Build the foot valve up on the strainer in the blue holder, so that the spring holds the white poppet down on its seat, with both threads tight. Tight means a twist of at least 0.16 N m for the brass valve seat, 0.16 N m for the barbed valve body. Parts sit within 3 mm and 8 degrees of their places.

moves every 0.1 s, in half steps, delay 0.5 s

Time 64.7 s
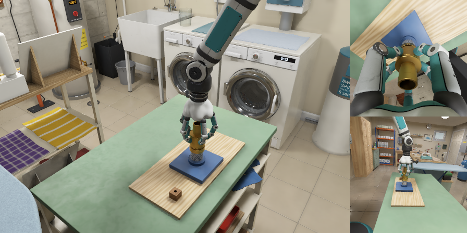C532 R520648448500600500577500437049t500467646i530490646m519526646r480526646l468490647e573501426

R503496500500602500500
R503498500500602500500
R501496499500602500500
R504496499500604500500
R503496500500604500500
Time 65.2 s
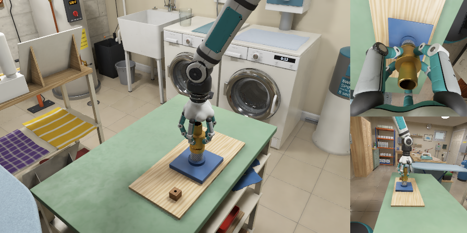C532 R520648448500600500502500400049t500467646i530490646m518526646r480526646l468490647e573501426

R503496500500602500500
R501496499500602500500
R501496499499604501500i484503493m491487494l520505491
R501496501499604501500
R501496501499604501500
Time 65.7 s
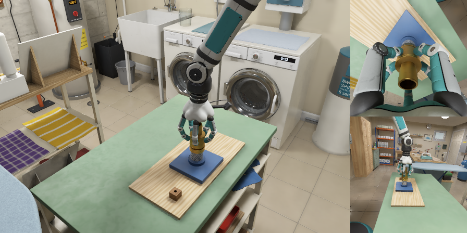C532 R520649447500600500419500442049t500468646i530490646m519526646r480526646l468490647e573501426

R501496501499604501500
R501496501499602501500
R501496501500602500500
R501496501500604500500
R501496501499604501500
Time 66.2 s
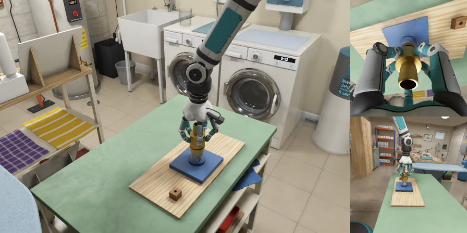C532 R520649447500600500406500535049t500468646i530489646m519526646r480526646l469490647e573501426

R501496501499602501500
R501496501501602501500
R501496501501604501500
R503496500499604501500
R503496503499602501500
